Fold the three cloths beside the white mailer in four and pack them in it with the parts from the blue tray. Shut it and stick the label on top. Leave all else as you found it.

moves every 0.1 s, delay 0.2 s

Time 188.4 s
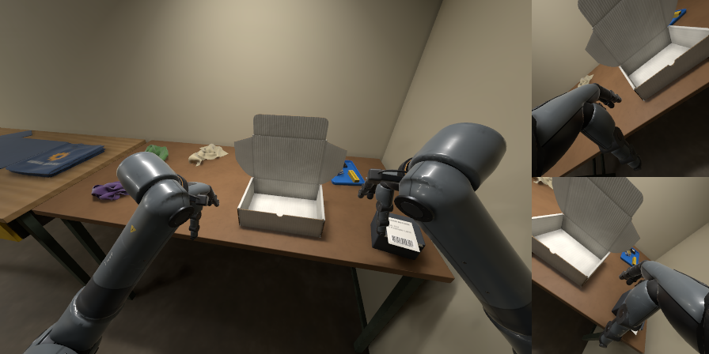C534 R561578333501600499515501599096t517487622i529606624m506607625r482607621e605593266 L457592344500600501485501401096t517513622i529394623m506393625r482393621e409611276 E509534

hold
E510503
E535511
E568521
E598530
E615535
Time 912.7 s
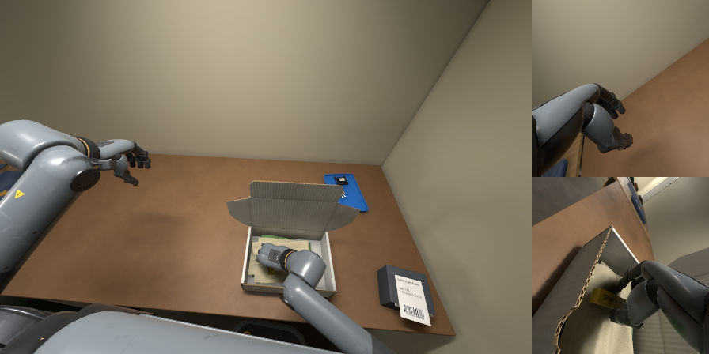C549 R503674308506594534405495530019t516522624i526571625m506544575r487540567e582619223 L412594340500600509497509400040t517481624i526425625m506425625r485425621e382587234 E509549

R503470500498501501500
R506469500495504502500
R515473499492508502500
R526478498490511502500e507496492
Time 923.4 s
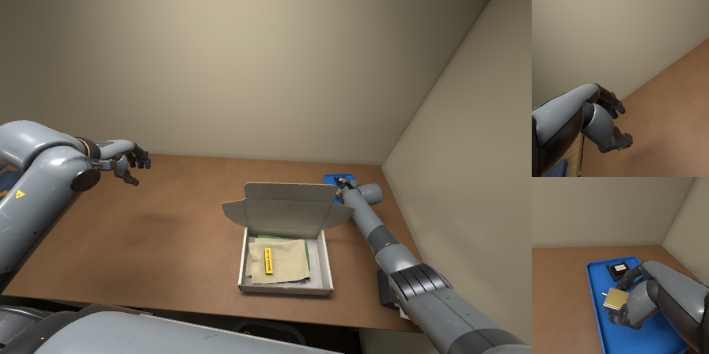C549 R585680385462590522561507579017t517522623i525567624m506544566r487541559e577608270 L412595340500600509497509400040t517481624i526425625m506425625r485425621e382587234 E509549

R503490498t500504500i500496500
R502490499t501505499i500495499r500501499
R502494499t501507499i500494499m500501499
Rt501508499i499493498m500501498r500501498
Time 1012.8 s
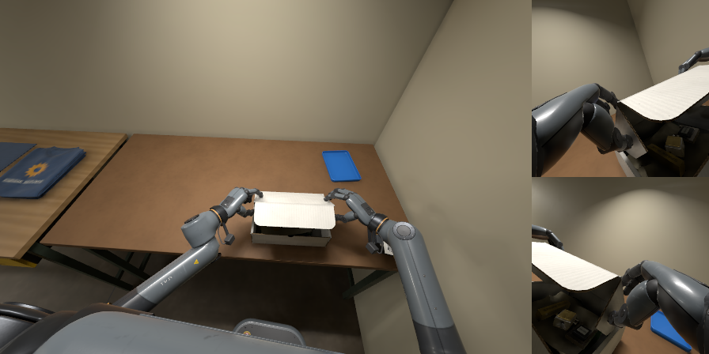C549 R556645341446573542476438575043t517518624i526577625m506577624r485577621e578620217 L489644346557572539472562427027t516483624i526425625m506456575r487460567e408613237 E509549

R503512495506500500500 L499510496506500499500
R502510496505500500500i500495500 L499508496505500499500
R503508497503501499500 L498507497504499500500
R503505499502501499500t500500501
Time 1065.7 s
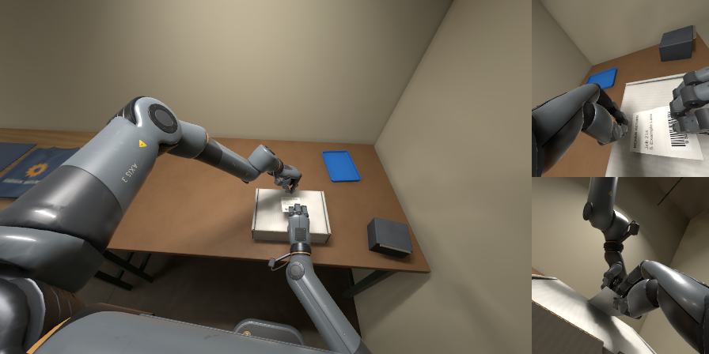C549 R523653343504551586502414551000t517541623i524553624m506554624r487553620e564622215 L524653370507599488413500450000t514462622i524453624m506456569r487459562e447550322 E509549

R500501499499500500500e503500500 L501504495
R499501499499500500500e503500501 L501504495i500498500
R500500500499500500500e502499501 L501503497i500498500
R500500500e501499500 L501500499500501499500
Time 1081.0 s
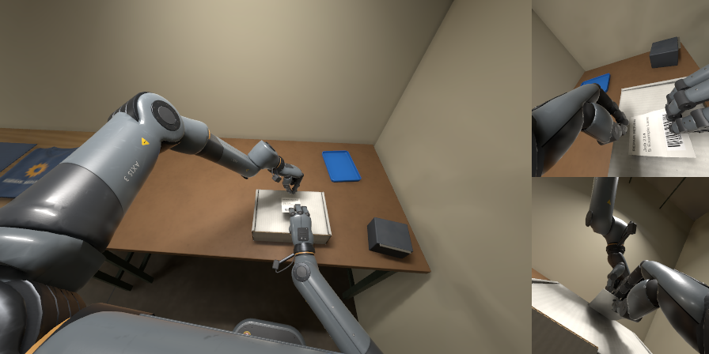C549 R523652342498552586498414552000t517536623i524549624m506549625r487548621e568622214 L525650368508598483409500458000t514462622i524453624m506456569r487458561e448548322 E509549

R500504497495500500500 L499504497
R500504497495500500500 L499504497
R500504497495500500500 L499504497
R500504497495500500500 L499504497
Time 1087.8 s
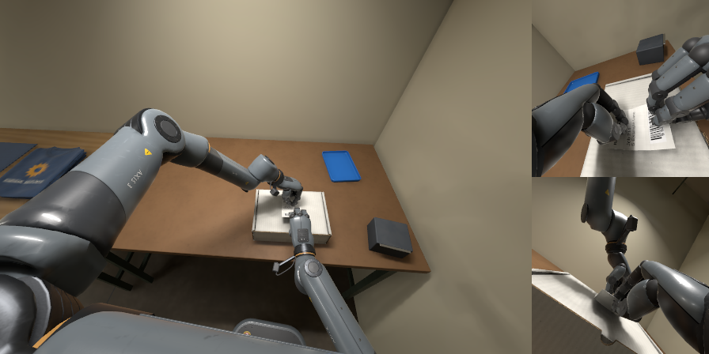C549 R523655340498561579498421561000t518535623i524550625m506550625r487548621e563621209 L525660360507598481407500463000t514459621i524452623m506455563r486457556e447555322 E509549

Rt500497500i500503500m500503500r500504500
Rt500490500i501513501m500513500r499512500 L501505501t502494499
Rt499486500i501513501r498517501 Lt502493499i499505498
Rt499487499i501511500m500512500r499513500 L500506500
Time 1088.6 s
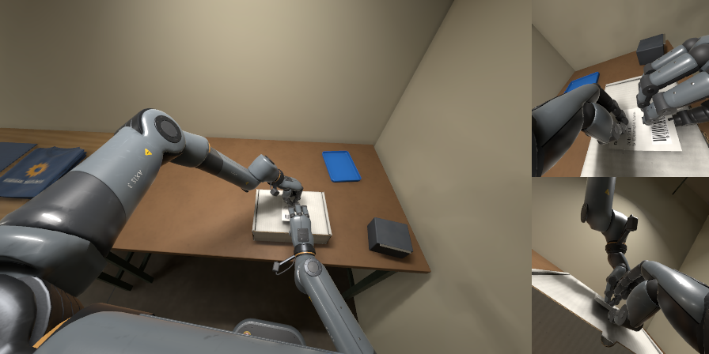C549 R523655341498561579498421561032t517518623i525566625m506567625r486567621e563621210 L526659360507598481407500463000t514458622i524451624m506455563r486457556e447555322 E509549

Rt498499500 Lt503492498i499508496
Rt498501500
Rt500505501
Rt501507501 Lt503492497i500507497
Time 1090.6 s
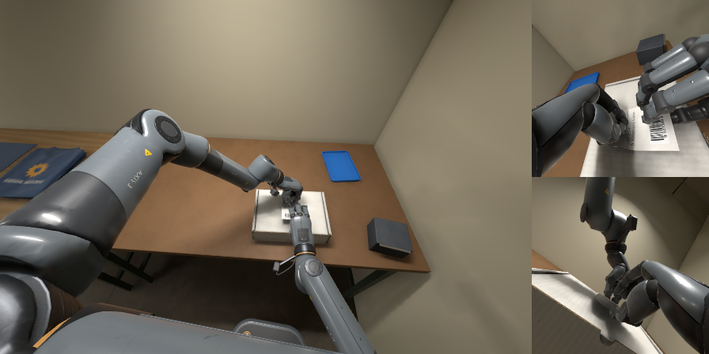C549 R523655341498561579498421561024t517526624i525567625m506567625r486567621e563621210 L525660360507598481407500463000t513458620i524452623m506455563r486457556e447555322 E509549

R501502500494500500500e500499498 L500506500t503493499i499507497
R501500500494500500500 Lt503493499
R500500500494500500500 Li499508497
R500500500494500500500 Lt503492498
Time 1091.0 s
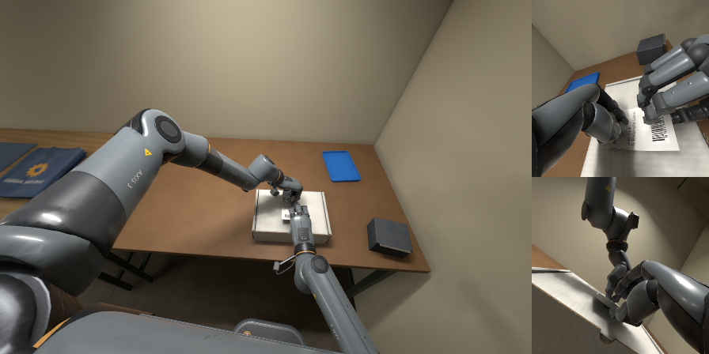C549 R523655340498566575498425566024t517526624i525567625m506567625r486567621e563621209 L525660360507598481407500463000t514458621i524452624m506455563r486457556e447555322 E509549

R500500500494500500500 Lt504492498
L500506500i499509496
hold
hold
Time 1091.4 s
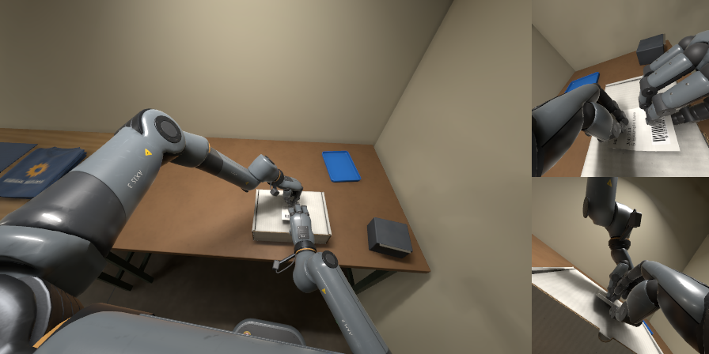C549 R523655339499571570498430571024t517526624i525567625m506567625r486567621e568621211 L525660360507598481407500463000t514457622i524452624m506455563r486457556e447555322 E509549

R500501498 Li499508497
R500500493 Lt503493498
R500500489
R501500486 Lt503495498i500506497
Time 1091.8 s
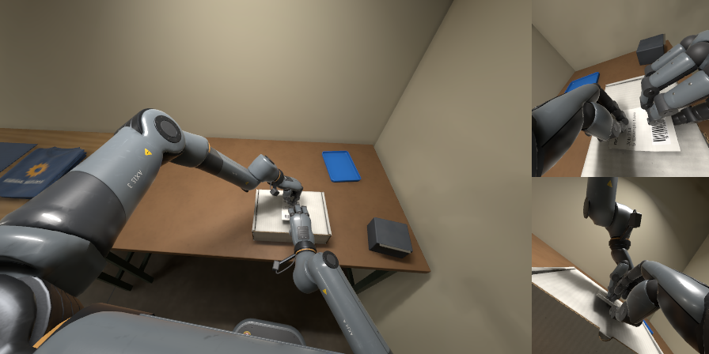C549 R523655338498571570498430571024t517526624i525567625m506567625r486567621e568621209 L525659360507598481407500463000t514457622i524451624m506455563r486457556e447555322 E509549

R501498485 Lt503496498i500504498m500500501r500500501
R501496485 Lt502499499i500501499m500500502r500500502
R501493486 Lt502496499i500502499m500501503r500501502
R502492487 Lt502493498i499505498m500500501
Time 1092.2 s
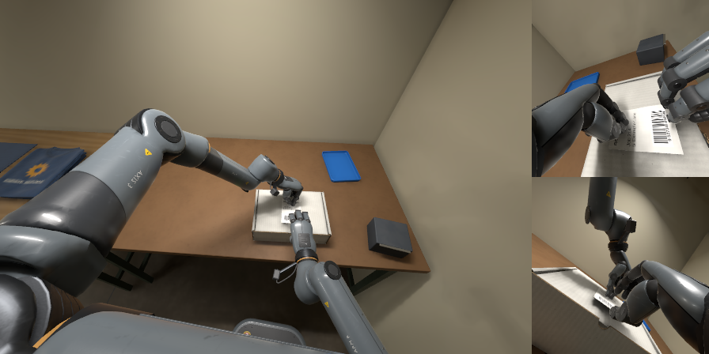C549 R523654331498571570498430571024t517526624i525567625m506567625r486567621e568618203 L525660360507598481407500463000t513459622i523453624m506455564r486457557e447555322 E509549

R502493490e501495487 Lt502493497m500500499r500500499
R502495493 Lt502494497i500503498
R502497497 Li500503498
Li500503498m500500499
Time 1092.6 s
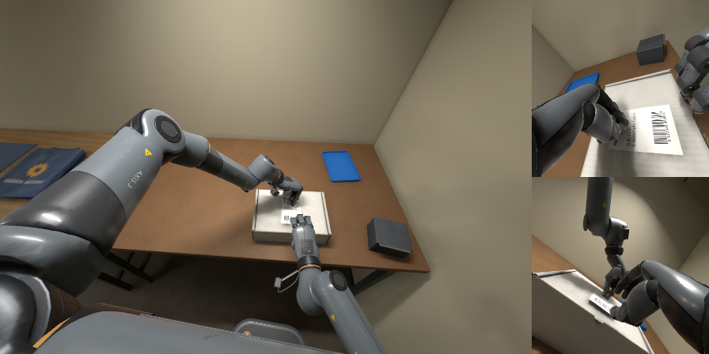C549 R524650326498571570498430571024t517526624i525567625m506567625r486567621e569616198 L525660360507598481407500463000t513458621i523454623m506455565r487458557e447555322 E509549

Lt502495498r500499499
Li500502499
L499506501t501495498
Li500501499
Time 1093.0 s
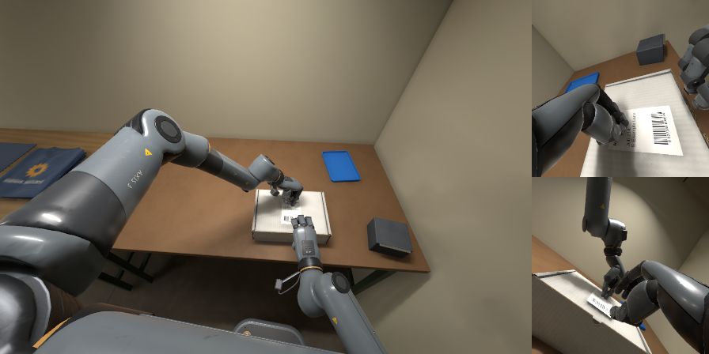C549 R524650325498571570498430571024t517526624i525567625m506567625r486567621e569616197 L525660360507598481407500463000t513459621i523454623m506455564r486457556e447555322 E509549

R501500500t500497500i500503500m500503500r500503500 Lt501496498i500500499
R505498496t500491500i501509500m500509500r499509500 L499503501t501501499i501493502m500500503r500501503
R511495490t500486500i501514500m500514500r499514500 L499500501t499510501i501485503m500500506r500501505
R519492483t500483500i502517500m500515500r499515500 L499497500t499515502i502479504m500501510r500503507
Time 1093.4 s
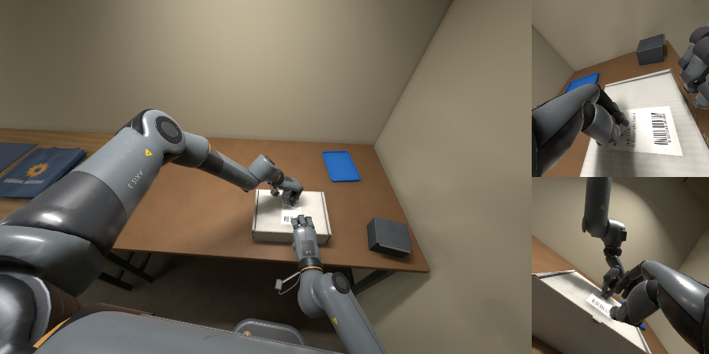C549 R524650324498571570498430571031t517523624i526570625m506571625r485571621e570615196 L525660360507598481407500463000t513459620i523454623m506456564r486457557e447555322 E509549

R524489478t500482500i502517500m500517500r498517500 L499494497t500513503i501482503r500501506
R527489477t500482500i502517500m500517500r499516500e513478474 L501494494t502506502i502483501m500500505r500501505
R528490477t500484499i501514500m500518500r498518500 L502495492t503500501i501491500
R529490479t500486498i501511500m500515500r499515499 L502498491i500497499
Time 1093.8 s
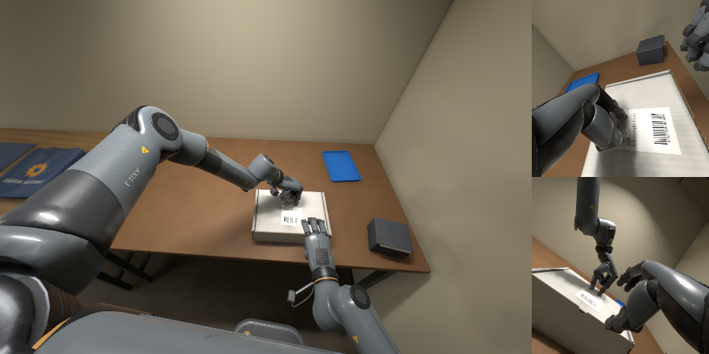C549 R534646316498571570498430571075t517501624i528592625m506592625r483592622e577608187 L525658358507598481407499463011t513473623i525436628m506456574r487459565e445553322 E509549

R529491481 L501500492t502498500i500504498
R529491482i500505499 L501502494t501498500
R530492481r500501500e498476475 L501502495i500504498
R531492481e488477474 L501503497t501499500
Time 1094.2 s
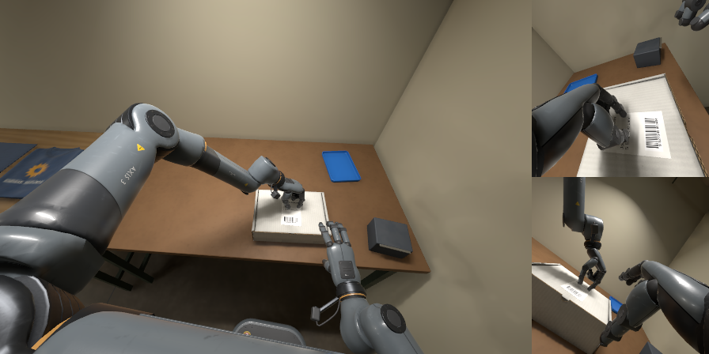C549 R547642307498571570498430571096t517488622i529603624m506607625r482607621e582597177 L526658355507598481407499463009t515471623i525436626m506456575r487460566e444553322 E509549

R529493481e475481474 L500503499i500501500
R523494485e468487479 L500503499
R517497490e473493487 L500503500t501499501i500501500
R509498495e486497494
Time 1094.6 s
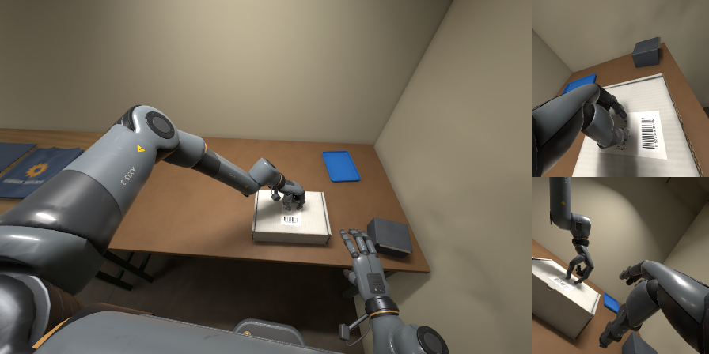C549 R560638299498571570498430571096t516487622i529606623m506607625r482607621e574589167 L526659354507598481407499463007t516470623i525437625m506456575r487460566e444554322 E509549

Re495500498
Lt500499500
hold
hold
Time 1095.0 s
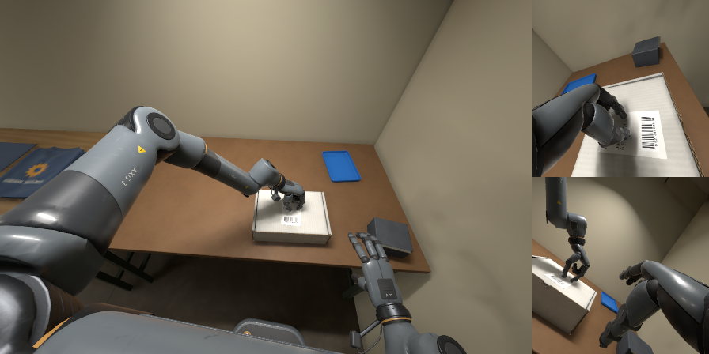C549 R561638298498571570498430571096t517487622i529606623m506607625r482607621e570588165 L526659355507598481407499463006t517470624i525438625m506456575r487460566e444554322 E509549

Lt500498500
R499500500
R499499500
L500501500
R500500500
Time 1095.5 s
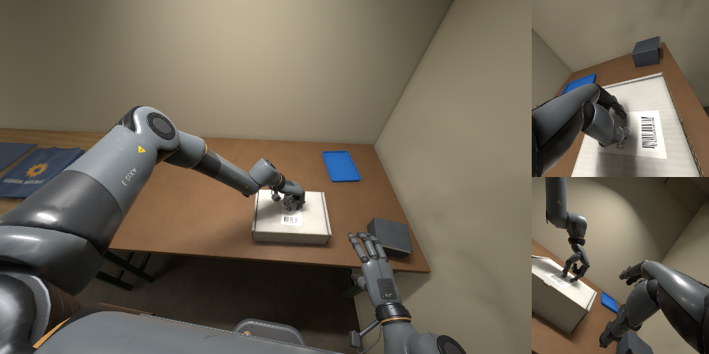C549 R561638298498571570499430571096t517487622i529606623m506607625r482607621e570588165 L526659355507598481407499463006t517469624i525438625m506456575r487460566e444554322 E509549

Lt500499499
hold
L500502500
L500503500
L500503500
L500504500t500499500
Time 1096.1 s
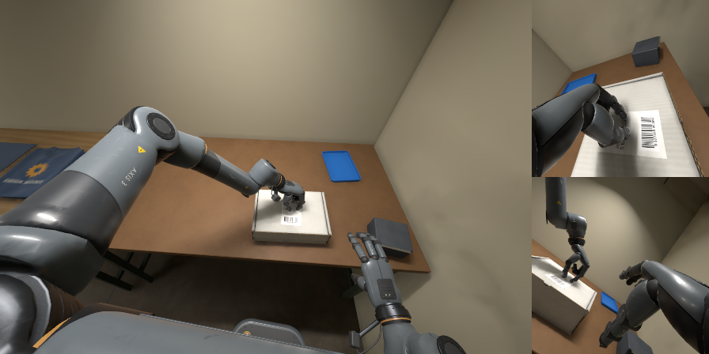C549 R561637298498571570499430571096t517487622i529606623m506607625r482607621e570587165 L526659355507598481407499463005t517469623i525438625m506456575r487460566e444554322 E509549

hold
L500505500
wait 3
L500500500
L500496499
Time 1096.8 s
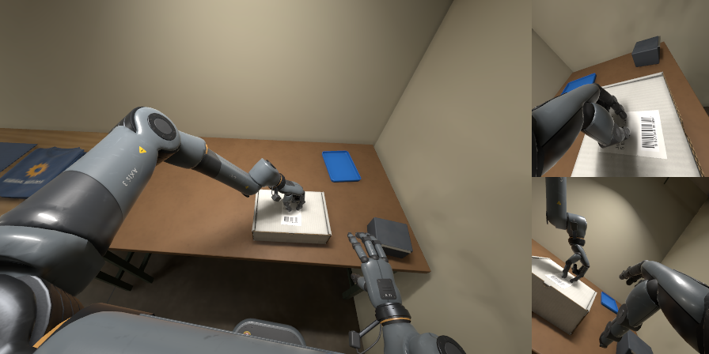C549 R561637298498571570499430571096t517487622i529606623m506607625r482607621e570588165 L526659355507598481407499463005t517469623i525438625m506456575r487460566e445554322 E509549

L500494498
L500494495t500501500
L499497491
L499501490
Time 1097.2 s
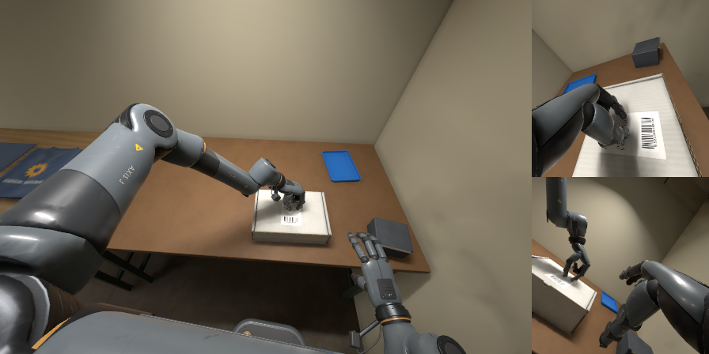C549 R561638298498571570499430571096t517487622i529606623m506607625r482607621e570587164 L526658353507598481407499463004t517468623i525438625m506456575r487460566e443552322 E509549

L499505492
L500507497
L500505499
hold
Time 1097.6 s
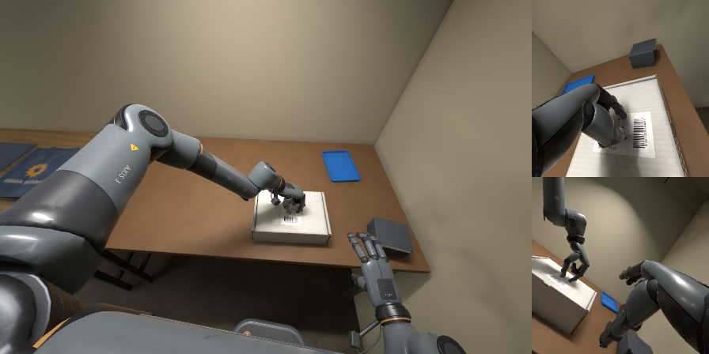C549 R561637298498571570499430571096t517487622i529606623m506607625r482607621e570587165 L526659350507598481407500463005t517469623i525438625m506456575r487460566e441553322 E509549

hold
L500502499t500500501
L500503500
L500504500
hold
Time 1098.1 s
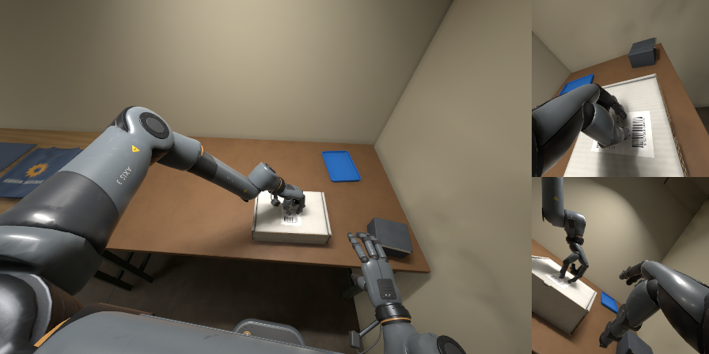C549 R561637298498571570499430571096t517487622i529606623m506607625r482607621e570588165 L526659351507598481407500463005t517469624i525438625m506456575r487460566e442554322 E509549

L500505499
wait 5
L500500500
L500496499
L500494497t500501500
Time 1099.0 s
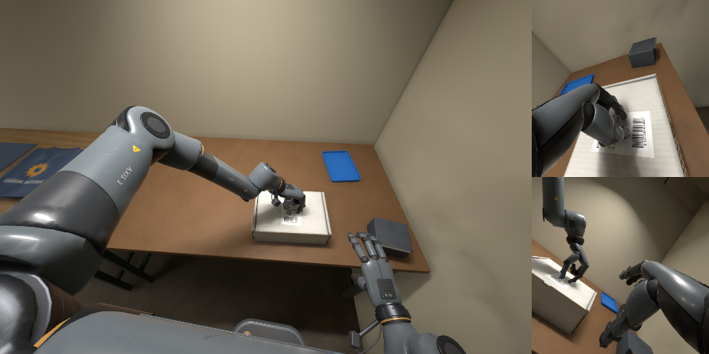C549 R561637298498571570499430571096t517487622i529606623m506607625r482607621e570588165 L526659351507598481407499463005t517469624i525438625m506456575r487460566e442553322 E509549

L499495494
L499497492
L499500491
L500505493t500499500
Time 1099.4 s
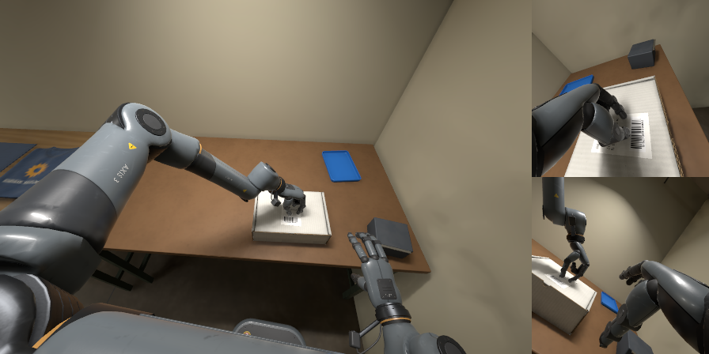C549 R561637298498571570499430571096t517487622i529606623m506607625r482607621e570587165 L526658348507598481407499463006t517470624i525438625m506456575r487460566e440552322 E509549

L500507496
L500505499
hold
hold
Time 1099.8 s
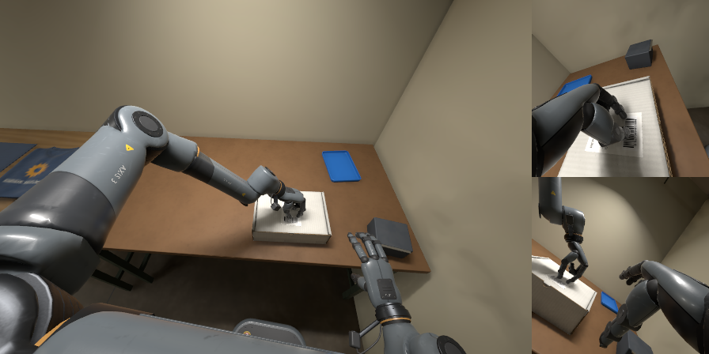C549 R561638298498571570499430571096t517487622i529606623m506607625r482607621e570587165 L526659346507598481407499463005t517469624i525438625m506456575r487460566e439554321 E509549

L500501500
L500502500
L500504500t500500499
hold
hold
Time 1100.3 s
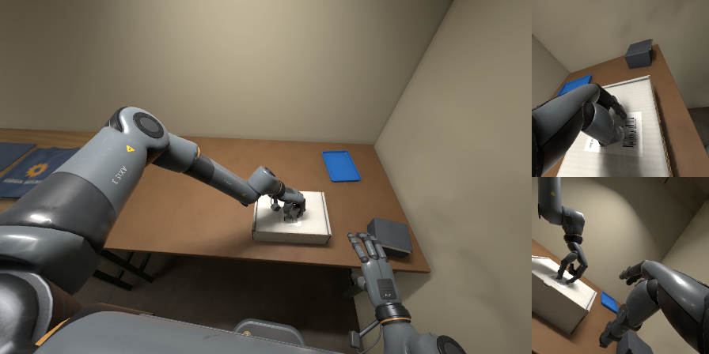C549 R561637298498571570499430571096t517487622i529606623m506607625r482607621e570588165 L526660346507598481407500463005t517469623i525438625m506456575r487460566e439554322 E509549

L500504500
hold
L500505500t500501500i500501500
Lt500497500i499505499m500500499r500500499
Lt500494499i499507498m500500497r500500497
hold
Lt500500501i500496501m500500501r500500502
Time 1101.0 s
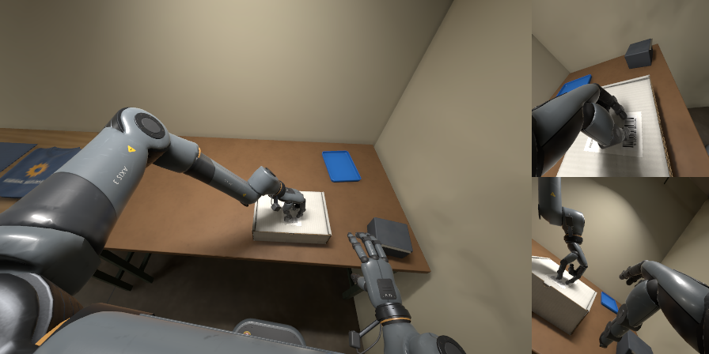C549 R561637298498571570499430571096t517487622i529606623m506607625r482607621e570588165 L526660347507598481407499463004t517469623i525441624m506456574r487460566e440554322 E509549

hold
L501504500
L500501500
L499497499i500499500
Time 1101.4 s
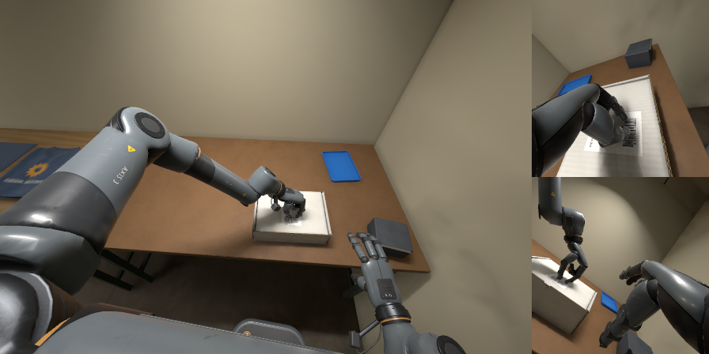C549 R561637298498571570499430571096t517487622i529606623m506607625r482607621e570588165 L526660347507598481407499463005t517469624i525439625m506456575r487460567e440554322 E509549

L500495497
L500494495
L500496492
L500499491
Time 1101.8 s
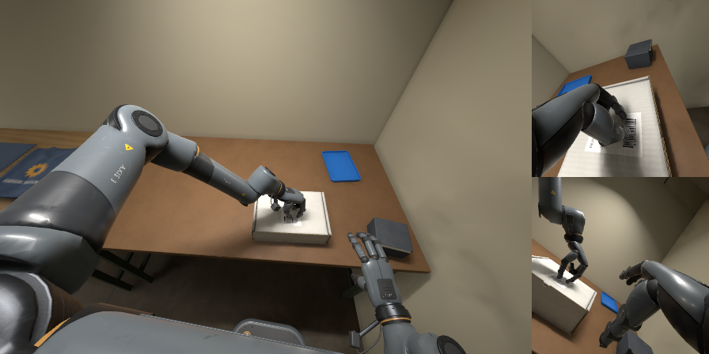C549 R561637298498571570499430571096t517487622i529606623m506607625r482607621e570587164 L526658345507598481407499463005t517469624i525439625m506456575r487460567e438552321 E509549

L500504493
L500507496
hold
hold
